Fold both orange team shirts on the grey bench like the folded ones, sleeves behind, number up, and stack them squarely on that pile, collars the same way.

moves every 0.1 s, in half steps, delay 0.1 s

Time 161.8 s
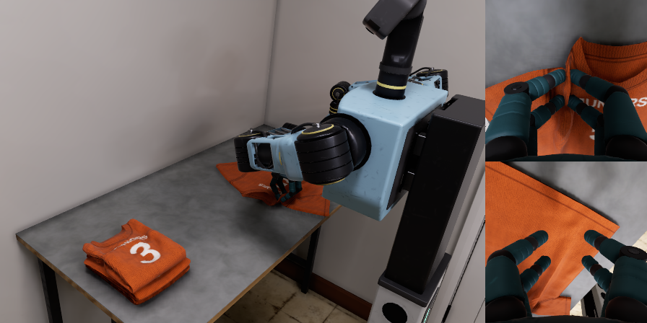C527 R594662614500600500598500478041t519471631i519529631m481529631r481471631e654582572 L546678547500600499421500561000t519509629i519493629m481492629r481508629e512608480

R530532498499548498500
R529536500500548500500
R524544500500542500500
R520552500500536500500
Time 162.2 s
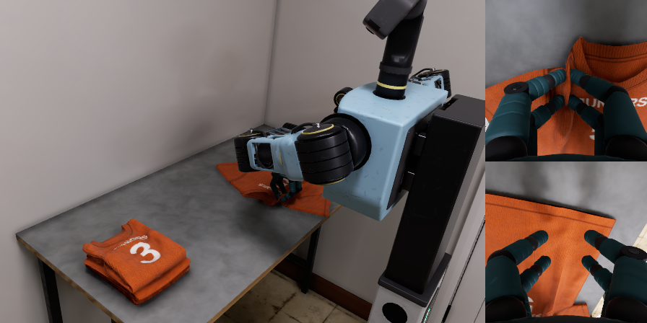C527 R599667615500600500588500453041t518471631i519529631m481529631r481471631e655583571 L546678547500600499421500561000t519509629i519493629m481492629r481508629e512608480

R515552500502528499500
R513544499502520499500
R508526499502512499500
hold
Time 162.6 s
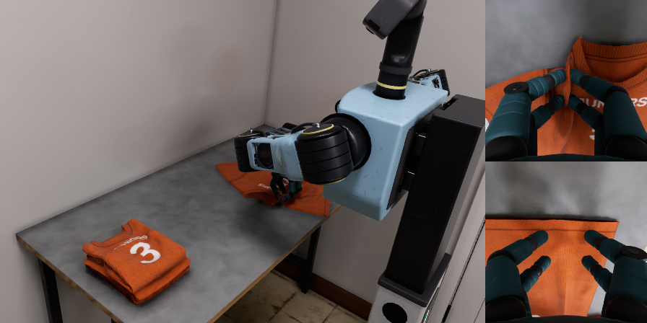C527 R601675615500600500580500440041t518471631i519529631m481529631r481471631e654583572 L546678547500600499421500561000t519509629i519493629m481492629r481508629e512608480

hold
R501500497
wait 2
R498504496
R497508497
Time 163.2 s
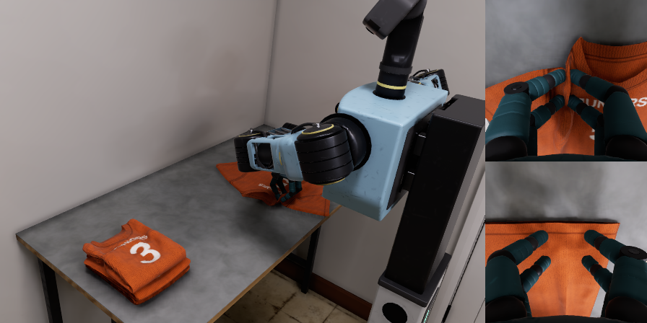C527 R602676615500600500579500439041t518471631i519529631m481529631r481471631e653583572 L546678547500600499421500561000t519509629i519493629m481492629r481508629e512608480

R497512497
R497514497
hold
hold
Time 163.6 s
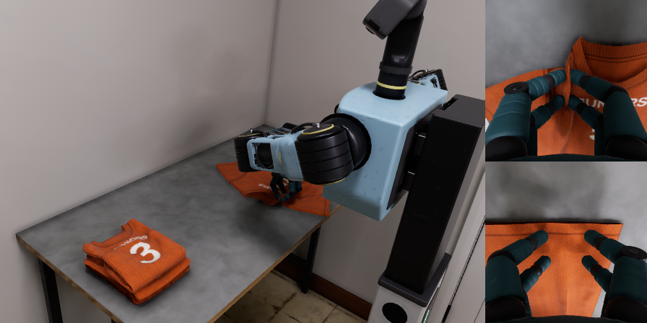C527 R601678615500600500579500439041t519471631i519529631m481529631r481471631e652584573 L546678547500600499421500561000t519509629i519493629m481492629r481508629e512608480

hold
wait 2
R499500498
R499502498
hold
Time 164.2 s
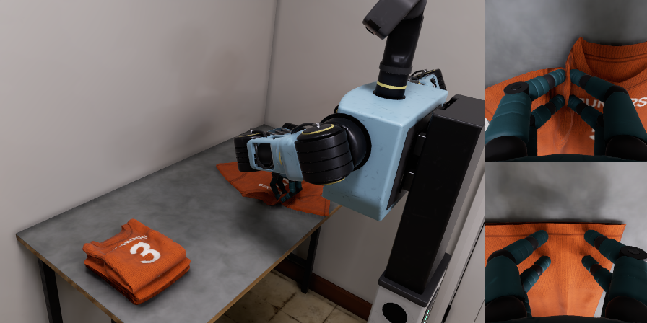C527 R601679615500600500579500439041t519471631i519529631m481529631r481471631e652584573 L546678547500600499421500561000t519509629i519493629m481492629r481508629e512608480

R500502496
R500502496
R500504496
R501504497
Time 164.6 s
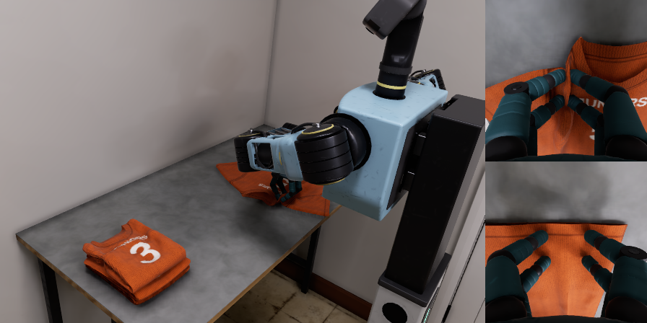C527 R601680615500600500579500439041t519471631i519529631m481529631r481471631e651584574 L546678547500600499421500561000t519509629i519493629m481492629r481508629e512608480

R501504497
hold
R501502497
R501502497
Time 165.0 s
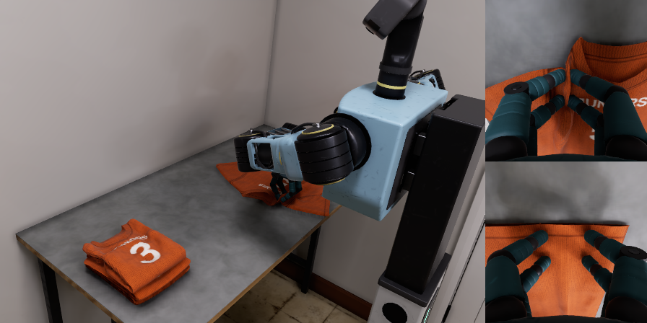C527 R601681615500600500579500439041t518471631i519529631m481529631r481471631e651584574 L546678547500600499421500561000t519509629i519493629m481492629r481508629e512608480

Rt500501500i500499500m500499500r500501500
Rt500505499i500493499m500493499r500507499
Rt500508498i500488497m500488497r500512497
R501502497t500510497i500486496m500485496r500515496
Rt500506499i500491498m500491498r500509498
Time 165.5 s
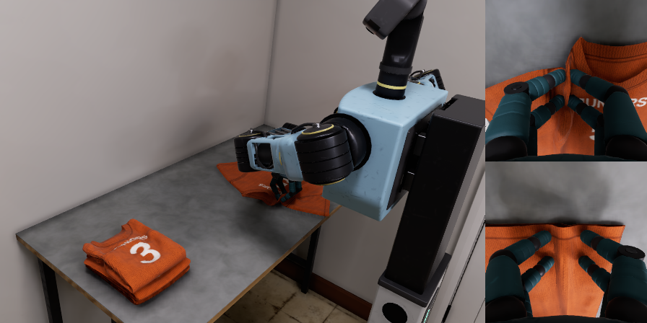C527 R601681615500600500579500439029t519477630i519522630m481522630r481478630e651584574 L546678547500600499421500561000t519509629i519493629m481492629r481508629e512608480

Ri500497500m500497500r500503500
R499500498t500500501i500501501m500501501r500499501
Rt500500501
R501502497i500502501m500502501r500498501
R501502497t500499501
Ri500502502m500502502
Ri500502501m500502501r500498501
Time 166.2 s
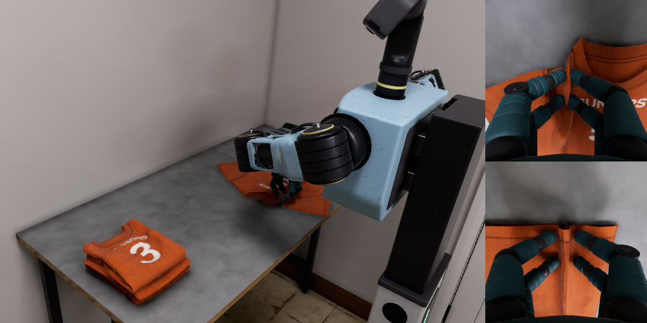C527 R601681615500600501579500439021t519481630i519518630m481517630r481483629e651584574 L546678547500600499421500561000t519509629i519493629m481492629r481508629e512608480

Ri500502501m500502501
Rt500498501i500503501m500504501r500497501
R501502497t500496501i500505501m500506501r500494501
Rt500494501i500507501m500508501r500493501
Rr500493501
Rt500495501i500506501m500507501r500494501
Rt500498501i500503501m500503501r500497501
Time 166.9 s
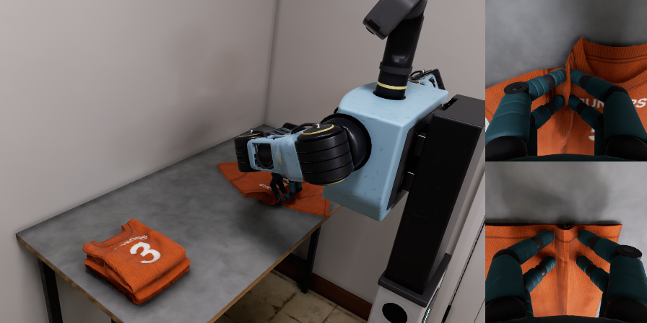C527 R601681615500600500579500439028t519478631i519522630m481522630r481478630e651584574 L546678547500600499421500561000t519509629i519493629m481492629r481508629e512608480

R501502497t500502500i500497500m500497500r500502500
Rt500506499i500490498m500490498r500509498
Rt500510497i500485496m500485496r500515496
Rt500511496i500483494m500483494r500517494
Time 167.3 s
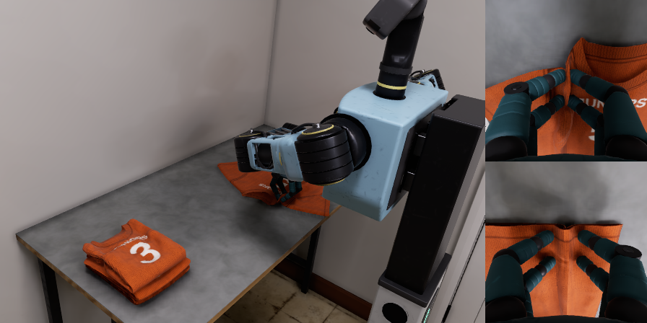C527 R601681615500600500579500439023t519480630i519519630m481519630r481480630e651584574 L546678547500600499421500561000t519509629i519493629m481492629r481508629e512608480

R501500497t500510497i500486495m500486495r500514495
Rt500504500i500495499m500495499r500506499
R499500498t500500502i500502502m500500502r500500502
Rt500499502i500503503m500502502r500499502
Ri500503502m500502502r500498502
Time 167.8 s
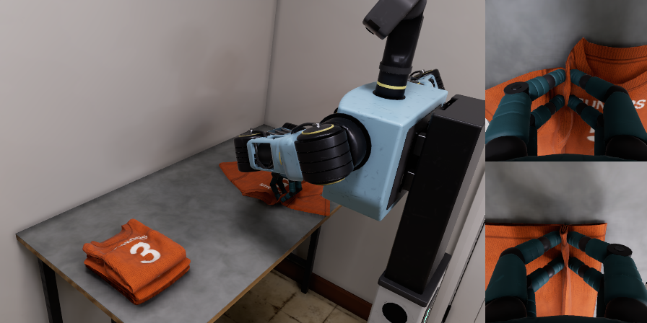C527 R601681615500600500579500439004t519488629i519508628m481509628r481490628e651584574 L546678547500600499421500561000t519509629i519493629m481492629r481508629e512608480

R501502497i500503502
Rt500498501m500502501r500498501
Rm500502501r500498501
Rt500497501i500504501m500504501r500496501
Rt500495502i500506502m500506502r500494502
Rt500494502i500508502m500507502r500493502
R501502497t500494502m500507502r500493502
Rt500494501i500507501m500507501r500493501
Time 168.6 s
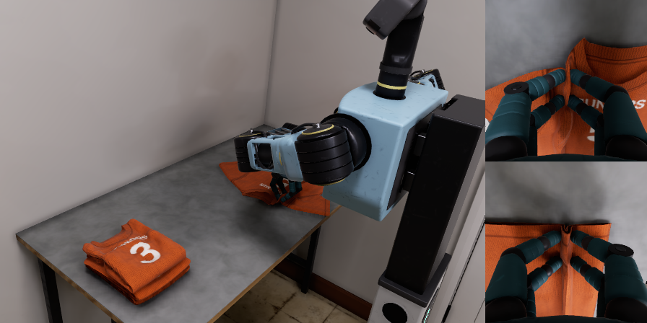C527 R601681615500600500579500439011t519486630i519513630m481513630r481487630e651584574 L546678547500600499421500561000t519509629i519493629m481492629r481508629e512608480

Rt500494501i500506501m500506501r500494501
R499502498i500505501m500506501r500494501
Rt500498501i500502501m500502501r500498501
Rt500506499i500492498m500492498r500508498
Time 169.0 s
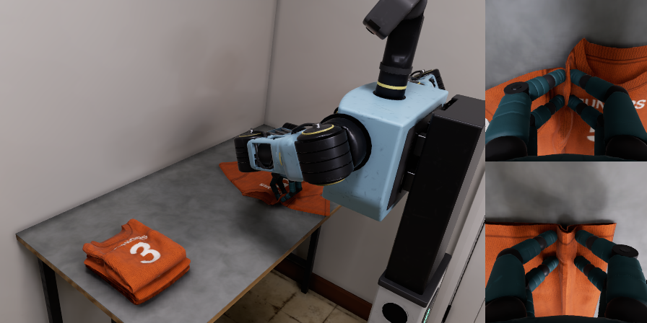C527 R601681615500600500579500439021t519482631i519518631m481518630r481482630e651584574 L546678547500600499421500561000t519509629i519493629m481492629r481508629e512608480

Rt500513495i500481493m500481493r500519493
Rt500519492i500472487m500472487r500527487
Rt500515493r500522489
Rt500510496i500484492m500484492r500516492
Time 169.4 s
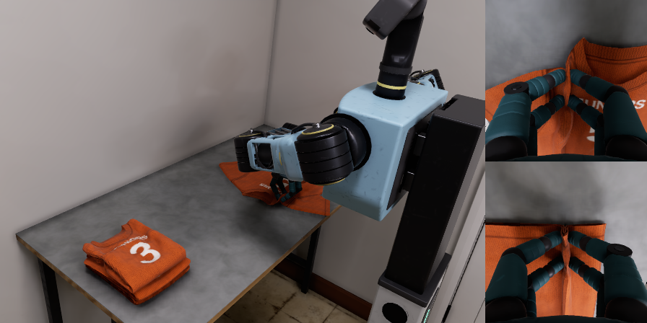C527 R601681615500600500579500439002t518490628i519508628m481509628r481491628e651584574 L546678547500600499421500561000t519509629i519493629m481492629r481508629e512608480

Rt500509497i500486494m500486494r500514494
R501500497t500508498i500488495m500488495r500512495
R501502497t500507498i500489496m500489496r500511496
Rt500506498i500490496m500491496r500510496
Rt500504499i500493498m500493498r500507498
Rt500502500i500496499m500496499r500504499
Rt500503500r500505499
Rt500508497i500489495m500489495r500512495
Rt500511495i500483492m500483492r500517492
Rt500517491i500475485m500475485r500525485
Rt500520489i500471481m500471481r500529481
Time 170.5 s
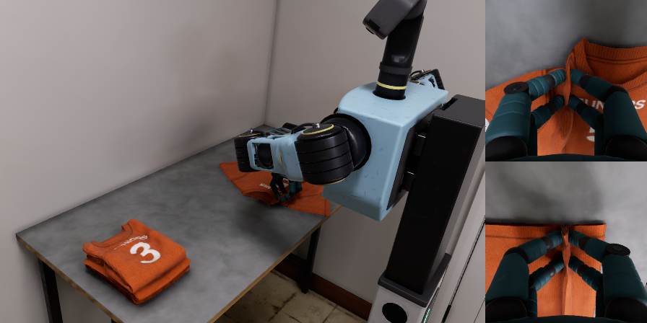C527 R601681615500600500579500439001t518491629i519508629m481508629r481492629e651584574 L546678547500600499421500561000t519509629i519493629m481492629r481508629e512608480

Rt500524485i500466475m500466475r500534475
Ri500465474m500466474r500534474
R501502497
Rt500524485
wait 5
R501494497 L500492496
R499484498 L500486496
R497470497 L499474494
R493454499 L499464492
R490442498 L497454488
